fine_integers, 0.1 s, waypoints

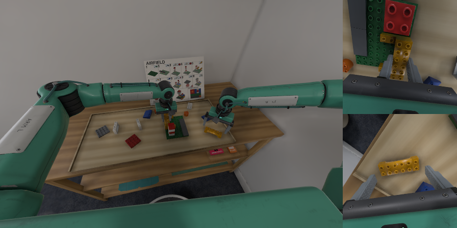R 497 -287 54, -1 1 -100, 55 84 1, 110. L 584 -19 51, 0 1 -100, -8 100 1, 30. Base. Camera 133 -8 571, 69 -6 -73, -9 -100 0
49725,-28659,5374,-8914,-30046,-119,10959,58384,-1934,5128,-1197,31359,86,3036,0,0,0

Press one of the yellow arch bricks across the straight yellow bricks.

50171,-28928,3299,-8732,-30080,-129,10959,58427,-1913,5055,-1431,31431,59,1937,74,-77,3
